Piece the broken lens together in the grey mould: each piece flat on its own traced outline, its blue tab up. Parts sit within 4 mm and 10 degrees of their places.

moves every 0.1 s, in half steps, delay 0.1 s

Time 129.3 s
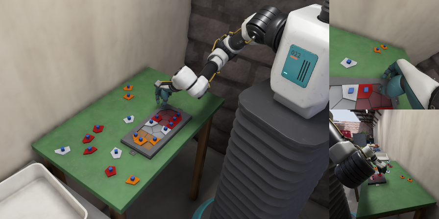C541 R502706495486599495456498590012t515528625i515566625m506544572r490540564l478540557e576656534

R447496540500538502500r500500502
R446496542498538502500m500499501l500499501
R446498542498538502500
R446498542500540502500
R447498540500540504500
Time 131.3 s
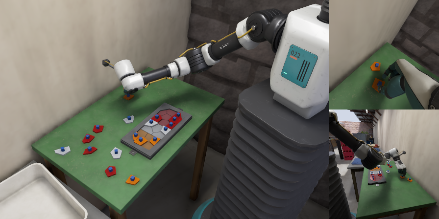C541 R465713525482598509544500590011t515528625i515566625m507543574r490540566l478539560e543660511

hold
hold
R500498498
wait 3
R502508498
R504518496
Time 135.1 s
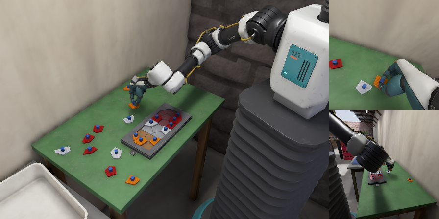C541 R476705493483598488437499578001t515536624i516559625m507544565r490541558l478542552e559649534

R511498461500462500500
R511498461500462500500
R511498461500462500500
R509498461500462500500
R509498459500462500500
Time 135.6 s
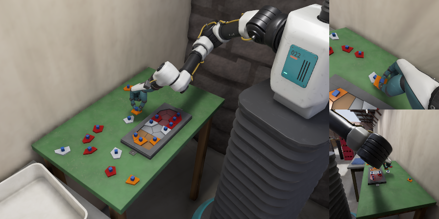C541 R479705483488598483414498551001t515536624i516559625m507545565r490541558l478542552e559642538

R511498459500460500500
R511498459500460500500
R509498459500462500500
R509498459498464500500
R511498459498462500500
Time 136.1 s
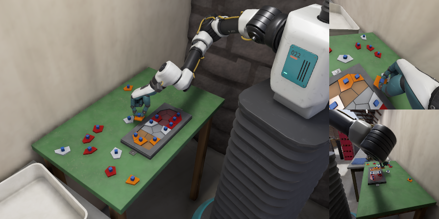C541 R482705473495598480402498518001t515536624i516559625m507544565r490541558l478542552e557637540

R511500459500462500500
R509498459500462500500
R509498459500460500500
R509498461500460502500
R509498459500462502500
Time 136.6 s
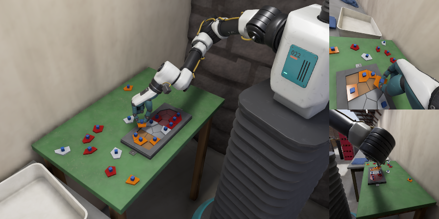C541 R485705463502598479402498482001t515536624i516559625m507545565r490541558l478542552e558639539

R511498459500462500500
R511498459500462500500
R511498459500462500500
R509498459500462500500
R509498459500462500500
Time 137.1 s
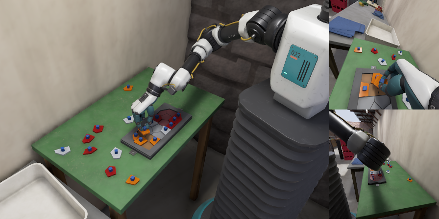C541 R488705453509598481414498450001t515536624i516559625m507545565r490541558l478542552e558647535

R511498461500462500500
R511500465500466500500
R508504471500472500500
R506512478500478500500
R503516486500486502500
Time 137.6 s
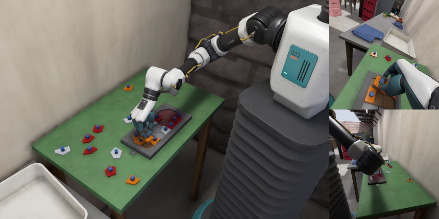C541 R491706444515598484434498425001t515536624i516559625m507545565r490541558l478542552e557656526

R503520492
R502520496500498500500
R502516498
R500510498
R500504498
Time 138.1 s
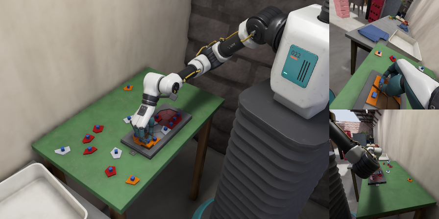C541 R492711443515598485439497421001t515536624i516559625m507545565r490541558l478542552e559662522

hold
R500498498
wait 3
R500498498
hold
hold
R498502498502500500500
R498504498504500498500
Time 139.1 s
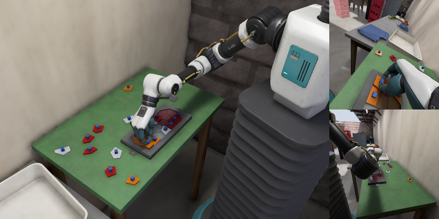C541 R491712443515598485439497421001t515536624i516559625m507545565r490541558l478542552e559663521

R500506498504500498500
R502508498
R502508498
R502504498
R500502498
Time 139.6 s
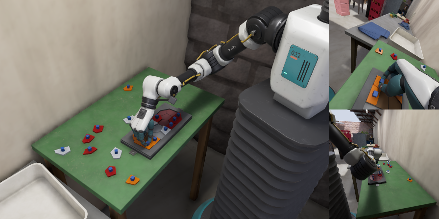C541 R491714443516598487439499421001t515535624i516559625m507545565r490541558l478542552e560665518

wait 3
Rt501503499i500498499
R502500498t500499500i500499500
Rt500498500i500502500
R500496498t500496500i500504500
R500484498t500495500i500504500
R500470496
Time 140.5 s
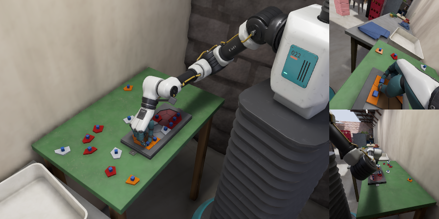C541 R491714443516598487439499421006t516533624i516562625m507545565r490541558l478542552e560665518

R493464487500504500500t500497500m500501503r500500502l500498504
R480466478498508498500i499501500m499501504l500499503
R455474458496514496500i499501500m499499507r500499506l500500503
R435480440496520496500l500500503
R424488427496524496500m500500502r500499504l500500502
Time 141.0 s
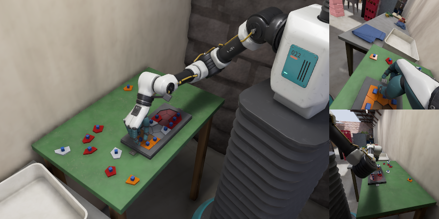C541 R485707437517597484433499426010t515529624i515565625m506544571r490540562l478541556e556667514

R418494423496524496500m500500502l500500502
R422498425494524496500m500500502r500500502
R429498432494524496500l501499502
R442500445496520498500
R455504460498514500500m500500501
